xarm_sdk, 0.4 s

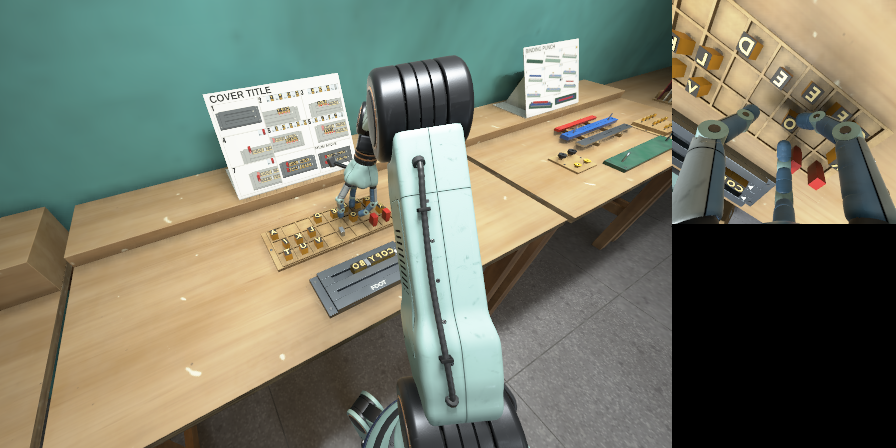R 369 -361 57, 6 18 -98, -29 -94 -19, 44, tips 0 -41 152, 21 12 147, -22 13 147. Base. Camera 28 146 577, 45 -57 -69, -78 -62 0
arm.set_servo_cartesian([368.8, -361.2, 56.9, -169.2, -0.5, -17.3])
arm.set_gripper_position(264)
arm.move_thumb(0.0, -40.9, 151.8)
arm.move_index(21.0, 12.3, 146.7)
arm.move_middle(-21.5, 12.6, 146.7)
base.move(0.0, 0.0, 0.0)

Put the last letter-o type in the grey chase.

arm.set_servo_cartesian([371.0, -360.7, 49.9, -169.2, -0.5, -17.3])
arm.set_gripper_position(340)
arm.move_thumb(0.0, -61.8, 151.0)
arm.move_index(20.5, 12.0, 146.7)
arm.move_middle(-21.7, 12.5, 146.7)
